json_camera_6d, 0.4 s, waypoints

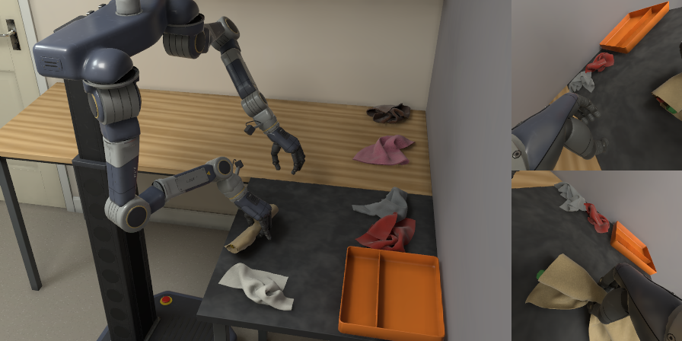R 12 179 1756, 3 85 53, 96 13 -27, 2, tips 17 33 124, 21 51 126, 4 49 125, -12 48 121, -28 90 109. L 100 -7 1904, 3 85 53, -91 -20 37, 40, tips 15 -20 124, 21 -75 125, 4 -75 125, -12 -75 122, -28 -77 109. Base. Camera 1129, -1 -84 -54
{"right": {"position": [0.012, 0.179, 1.756], "rotation": [0.293, -0.515, 0.805, 0.955, 0.127, -0.266], "gripper": 0.002, "thumb": [0.017, 0.033, 0.124], "index": [0.021, 0.051, 0.126], "middle": [0.004, 0.049, 0.125], "ring": [-0.012, 0.048, 0.121], "little": [-0.028, 0.090, 0.109]}, "left": {"position": [0.100, -0.007, 1.904], "rotation": [-0.416, 0.495, -0.763, -0.909, -0.197, 0.368], "gripper": 0.040, "thumb": [0.015, -0.020, 0.124], "index": [0.021, -0.075, 0.125], "middle": [0.004, -0.075, 0.125], "ring": [-0.012, -0.075, 0.122], "little": [-0.028, -0.077, 0.109]}, "base": [0.000, 0.000, 0.000]}

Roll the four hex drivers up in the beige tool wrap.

{"right": {"position": [0.024, 0.174, 1.747], "rotation": [0.220, -0.528, 0.820, 0.975, 0.084, -0.207], "gripper": 0.000, "thumb": [0.017, 0.047, 0.119], "index": [0.020, 0.042, 0.122], "middle": [0.004, 0.046, 0.123], "ring": [-0.013, 0.047, 0.121], "little": [-0.027, 0.090, 0.109]}, "left": {"position": [0.100, -0.007, 1.904], "rotation": [-0.420, 0.493, -0.762, -0.907, -0.201, 0.370], "gripper": 0.040, "thumb": [0.015, -0.020, 0.124], "index": [0.021, -0.075, 0.125], "middle": [0.004, -0.075, 0.125], "ring": [-0.012, -0.075, 0.122], "little": [-0.028, -0.076, 0.109]}, "base": [0.000, 0.000, 0.000]}
